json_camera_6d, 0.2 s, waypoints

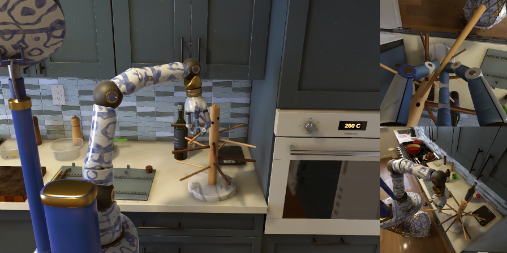R 34 22 1407, 12 94 32, -89 -4 45, 5, tips 0 -15 147, 6 5 146, -7 5 146. Base. Camera 906, 1 -92 -38
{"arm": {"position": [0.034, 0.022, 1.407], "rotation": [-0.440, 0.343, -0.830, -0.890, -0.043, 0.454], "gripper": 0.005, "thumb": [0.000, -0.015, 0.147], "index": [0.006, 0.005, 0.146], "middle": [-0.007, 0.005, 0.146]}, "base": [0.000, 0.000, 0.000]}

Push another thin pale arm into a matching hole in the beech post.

{"arm": {"position": [0.044, 0.008, 1.436], "rotation": [-0.427, 0.346, -0.835, -0.897, -0.045, 0.440], "gripper": 0.000, "thumb": [0.000, -0.009, 0.144], "index": [0.000, 0.000, 0.142], "middle": [-0.003, 0.001, 0.142]}, "base": [0.000, 0.000, 0.000]}
